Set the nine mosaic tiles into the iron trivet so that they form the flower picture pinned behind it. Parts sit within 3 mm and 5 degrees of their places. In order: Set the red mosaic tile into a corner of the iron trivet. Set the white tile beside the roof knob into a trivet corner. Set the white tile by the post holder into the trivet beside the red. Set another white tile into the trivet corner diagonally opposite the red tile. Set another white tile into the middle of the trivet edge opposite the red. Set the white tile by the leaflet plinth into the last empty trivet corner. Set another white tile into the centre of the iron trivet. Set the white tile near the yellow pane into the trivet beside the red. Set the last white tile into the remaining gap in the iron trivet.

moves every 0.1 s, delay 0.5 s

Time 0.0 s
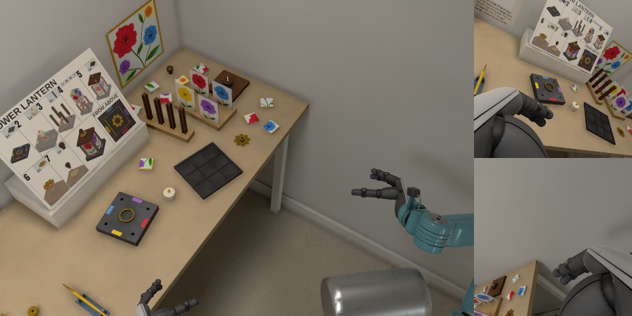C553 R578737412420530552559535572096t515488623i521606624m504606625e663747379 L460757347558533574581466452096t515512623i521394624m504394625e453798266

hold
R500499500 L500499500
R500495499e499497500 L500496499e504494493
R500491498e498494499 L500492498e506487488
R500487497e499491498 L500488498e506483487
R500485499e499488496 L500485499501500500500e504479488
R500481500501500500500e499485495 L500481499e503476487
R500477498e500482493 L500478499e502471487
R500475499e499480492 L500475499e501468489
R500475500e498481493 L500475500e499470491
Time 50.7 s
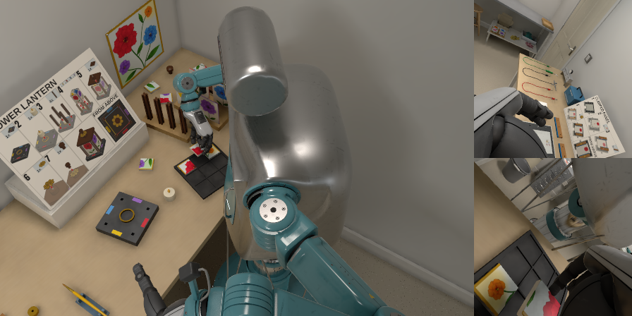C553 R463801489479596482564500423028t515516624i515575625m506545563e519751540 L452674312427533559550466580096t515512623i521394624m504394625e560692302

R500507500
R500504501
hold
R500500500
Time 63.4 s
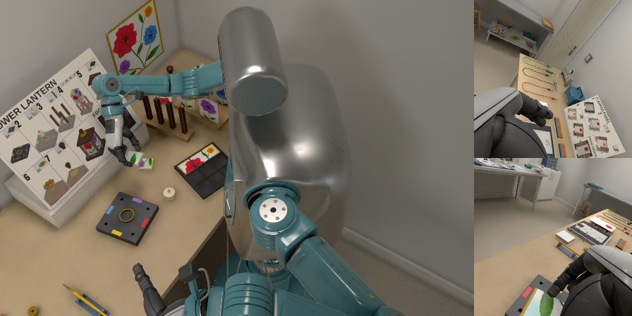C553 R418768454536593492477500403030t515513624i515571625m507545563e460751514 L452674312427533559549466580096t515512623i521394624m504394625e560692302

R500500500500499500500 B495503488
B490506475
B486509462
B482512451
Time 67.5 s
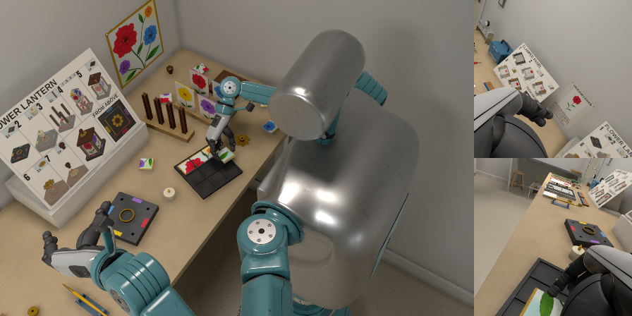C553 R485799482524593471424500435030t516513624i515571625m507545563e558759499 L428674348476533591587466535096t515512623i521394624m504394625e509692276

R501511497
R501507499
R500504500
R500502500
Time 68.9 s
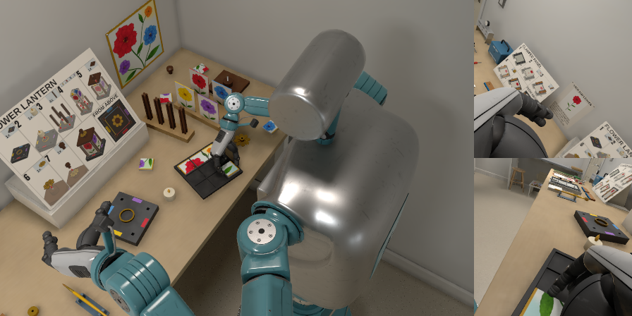C553 R487811476524593471423500436031t516513624i515572625m507545563e562763495 L428674348476533591587466535096t515512623i521394624m504394625e509692276

Rt500499500m500498507
Rt500501500i500506500m500498508
Rm500500506
Ri500501500m500501504
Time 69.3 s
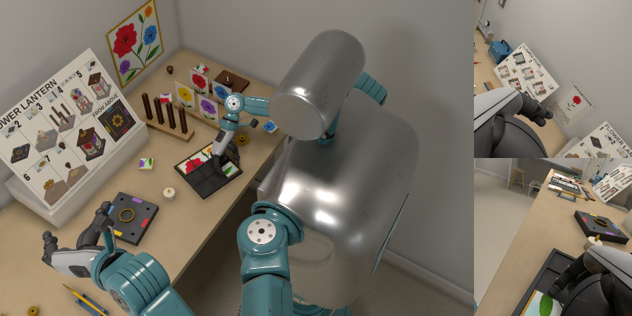C553 R487811476524593471423500436034t515510624i515574625m507545563e562763495 L428674348476533591587466535096t515512623i521394624m504394625e509692276

Rm500501503
hold
hold
R501493501500501500500t500499500i500502500
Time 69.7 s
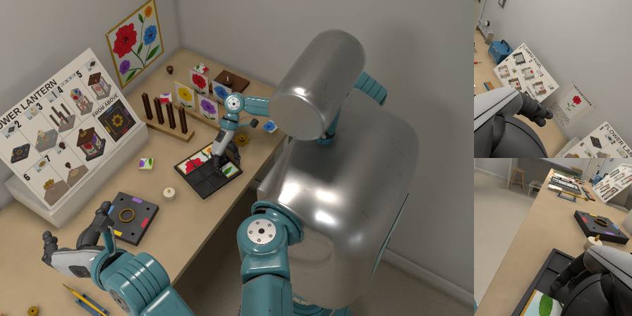C553 R487811476524593471423500436038t515509624i515582625m507543571e562763495 L428674348476533591587466535096t515512623i521394624m504394625e509692276

R503487504499504500500
R508485512498510499500
R514487521497517498500
R519490529495523497500
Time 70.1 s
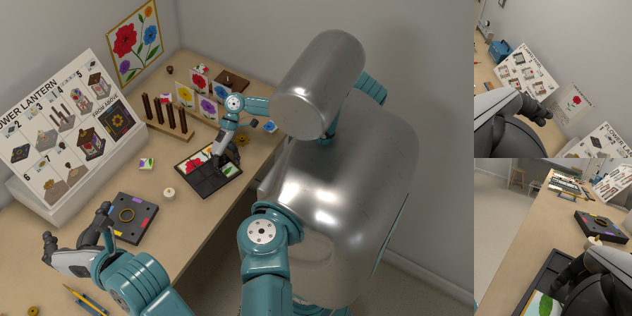C553 R487810476524593471423500436039t515510624i515583625m507544574e562763495 L428674348476533591587466535096t515512623i521394624m504394625e509692276

R523492534493528497500
R525493537493530498500
R526495537493531499500
R527496536493531499500
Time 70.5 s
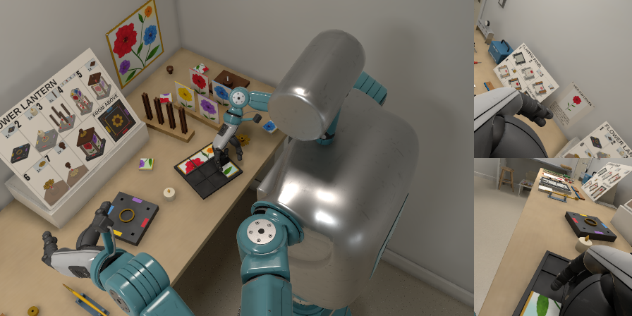C553 R491804483520591464412500452040t515509624i515585625m507544574e569763498 L428674347476533591587466535096t515512623i521394624m504394625e509692276

R527496535492530500500e539497487
R527497535493530501500e535499483
R526498535493530502500
R526497535493530503500
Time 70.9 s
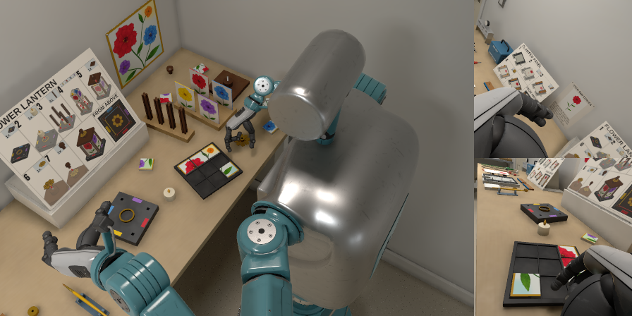C553 R500801496505587450401500490040t515509624i515585625m507544574e588761498 L428674348476533591587466535096t515512623i521394624m504394625e509692276

R527497534494531503500
R527498533494531504500
R527498532495530505500
R526498532496530505500
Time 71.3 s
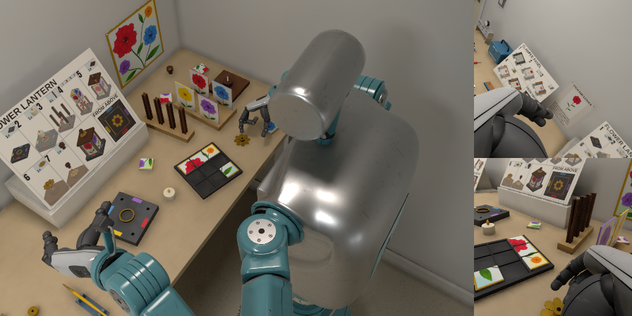C553 R511800512479581445406500535040t515509624i515585625m507544574e604760492 L428674347476533591587466535096t515512623i521394624m504394625e509692276

R526498532496531505500
R526498531496531506500
R525498530498530507500
R521499526499526506500
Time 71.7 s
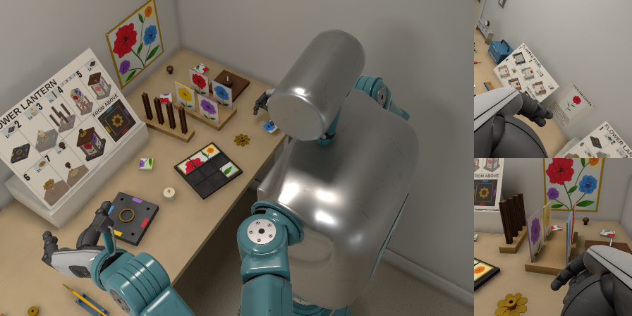C553 R521798527450573454432500573040t515509624i515585625m507544574e614760481 L428674347476533591587466535096t515512623i521394624m504394625e509692276

R516499521499522505500
R511500515500516504500
R507500510500511502500
R504500506500507501500
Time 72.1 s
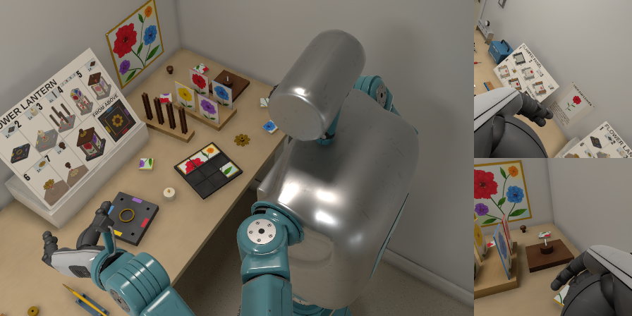C553 R533796543426565482476500597040t515509624i515585625m507544574e615763469 L428674347476533591587466535096t515512623i521394624m504394625e509692276

R502500503
R501500501500501500500
hold
R499500500
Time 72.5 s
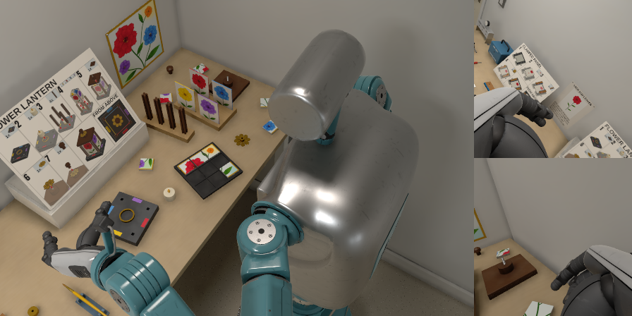C553 R537796550421561497497500600040t515509624i515585625m507544574e611768462 L428674347476533591587466535096t515512623i521394624m504394625e509692276

hold
hold
hold
R495502502
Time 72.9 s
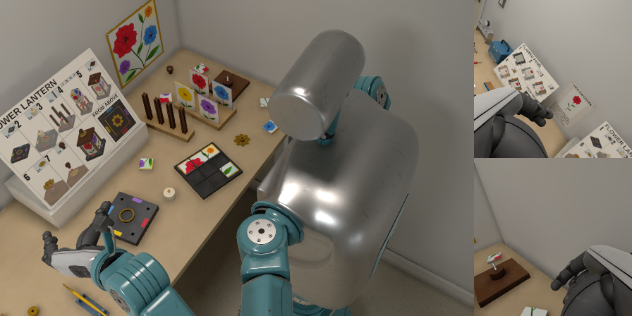C553 R538796550420561500500500600040t515509624i515585625m507544574e610768462 L428674348476533591587466535096t515512623i521394624m504394625e509692276

R488503505
R481506509
R476510511
R475518511
R478527510
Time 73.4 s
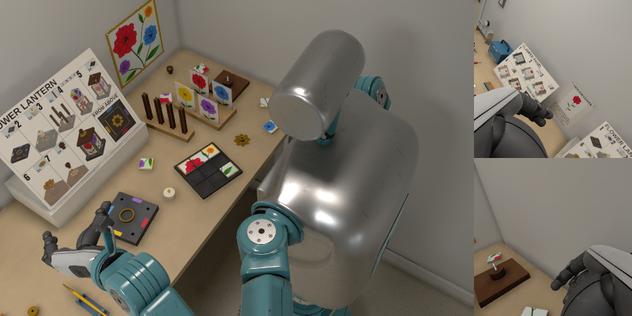C553 R536796551420561500500500600040t515509624i515585625m507544574e609769462 L428674347476533591587466535096t515512623i521394624m504394625e509692276

R486529506
R494526503
R498520500
R500514500
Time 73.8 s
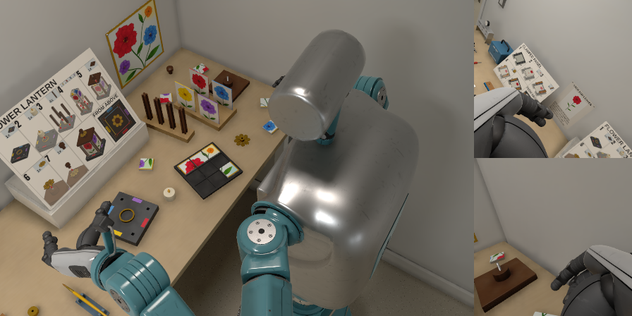C553 R528801555420561499500500600040t515509624i515585625m507544574e601771467 L428674348476533591587466535096t515512623i521394624m504394625e509692276

R500509500
R500505500
hold
hold
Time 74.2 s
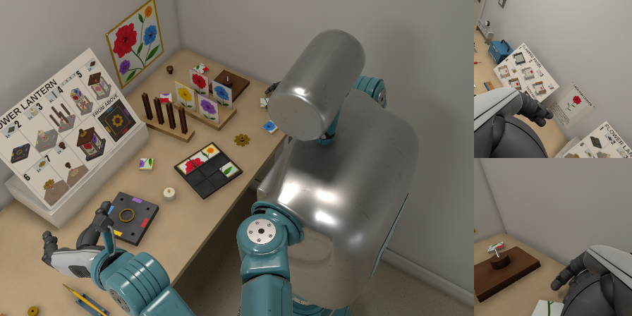C553 R524812557420561500500500600040t515509624i515585625m507544574e597772470 L428674348476533591587466535096t515512623i521394624m504394625e509692276

hold
Rt499500500
Rt499505500i500495500
R501502500500500501500
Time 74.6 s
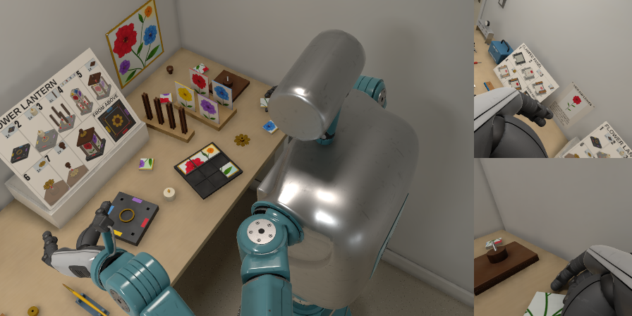C553 R524814557420561500500500600040t516509624i515585625m507544574e597772471 L428674347476533591587466535096t515512623i521394624m504394625e509692276

Ri500495500
R500501500t499504500i500495500
R500501500500500499500i500495500
Rt499504500i500495500
Rt499504500i500495500
Rt499504500i500495500
Rt499504500i499498500
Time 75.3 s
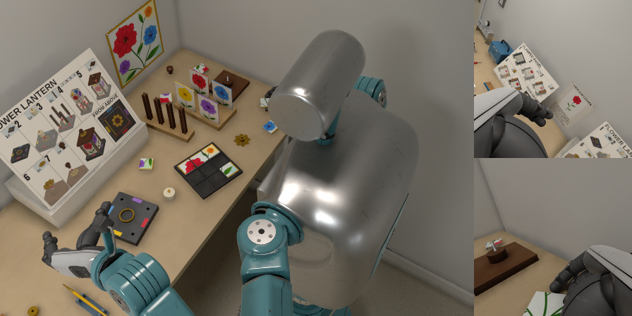C553 R524814557420560500500500600034t516513624i515581625m507544574e597772471 L428674347476533591587466535096t515512623i521394624m504394625e509692276

Rt499502500i500497500
R499497499t499506499i500494499m500500498
R499491499t499508499i500492499m500500497
R499484494500499500500t500509499i500491499m500500497
R499481484500496500500t501509499m500500497
R497482470500493500500m500500497
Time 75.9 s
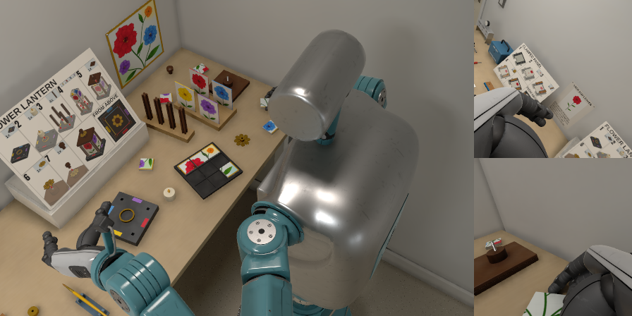C553 R524814557420560500500500600029t516516625i516576626m507544574e597772471 L428674347476533591587466535096t515512623i521394624m504394625e509692276

R495486458500491500500m500500497e515498476
R494491451500489500500e516496474
R493494449500488501500m500500497e518494476
R492497448500488501500e519493479
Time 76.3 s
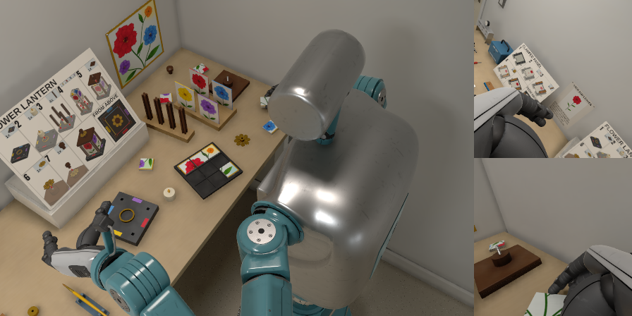C553 R523809553420561498497500600028t515516624i515575626m507544571e599772468 L428674348476533591587466535096t515512623i521394624m504394625e509692276

R491498449500488501500e522489486
R489498449500488500500m500500497e523487492
R488498449500488500500e519489492
R487499449499488501500
